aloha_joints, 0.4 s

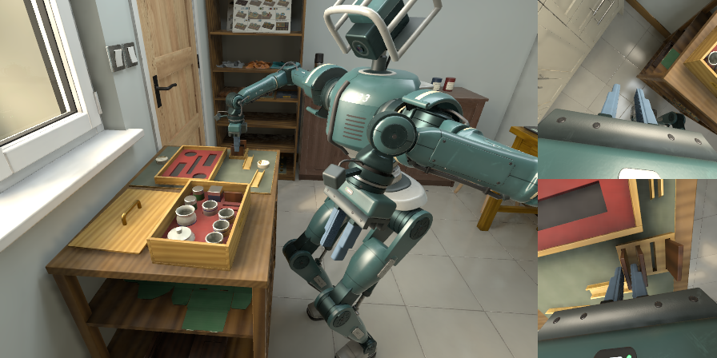R joints 75 98 -91 113 -94 75 42, 308 -483 59, -1 0 -100, -45 -89 0, 14. L joints 112 89 -95 125 -92 88 -144, 387 378 232, 34 0 -94, -1 -100 -1, 26. Torso joints 329. Base. Camera 638 694 578, -33 -81 -49, -93 37 1
[1.957, 1.554, -1.653, 2.189, -1.599, 1.537, -2.515, 0.24, 1.308, 1.715, -1.592, 1.970, -1.647, 1.303, 0.731, 0.12, 0.329, 0.000, 0.000, 0.000]

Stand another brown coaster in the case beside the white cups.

[1.957, 1.554, -1.653, 2.189, -1.599, 1.537, -2.515, 0.24, 1.307, 1.715, -1.591, 1.970, -1.648, 1.302, 0.732, 0.00, 0.329, 0.000, 0.000, 0.000]
